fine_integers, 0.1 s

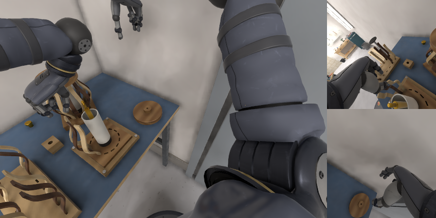R 625 -293 383, 0 0 -100, 34 -94 0, 72, tips 15 3 125, 24 90 126, 7 90 125, -10 40 66, -21 39 59. L 520 22 260, 1 9 -100, -8 -99 -9, 12, tips 15 -28 124, 15 -67 125, 7 -43 70, -10 -40 62, -22 -39 56. Base. Camera 112 -50 569, 53 -42 -73, -62 -79 0
62492,-29289,38288,30916,5435,-12,7165,1464,332,12454,2414,8984,12556,670,9009,12531,-977,4011,6605,-2103,3854,5937,52022,2183,26036,-30506,1207,-127,1246,1479,-2769,12449,1506,-6740,12511,652,-4288,6999,-987,-4032,6161,-2190,-3907,5583,0,0,0

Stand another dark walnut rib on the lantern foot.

62544,-29174,38271,30905,5434,-16,7160,1460,361,12455,2412,9001,12555,667,9026,12533,-984,4011,6601,-2056,3843,5873,52339,4092,26719,-30224,5199,-330,1160,1471,-2797,12452,1549,-6627,12462,649,-4403,7341,-989,-4027,6332,-2184,-4004,5843,-5,-2,-1
